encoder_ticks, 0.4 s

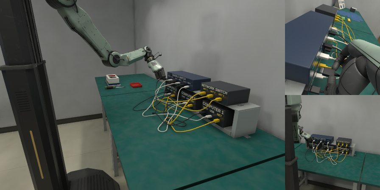R joints -31 35 66 -45 -107 123, 686 169 950, 36 -8 -93, -12 -99 4, 6, tips 23 39 129, 24 73 130, 8 54 75, -14 52 67. Torso joints 720. Base. Camera 181 -923 1211, 28 91 -30, 95 -30 -2
1698,2446,2800,1539,834,3447,6,23,39,129,24,73,130,8,54,75,-14,52,67,720,0,0,2048

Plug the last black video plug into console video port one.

1702,2469,2762,1542,836,3465,0,23,44,127,25,67,127,8,55,75,-14,52,66,720,0,0,2048
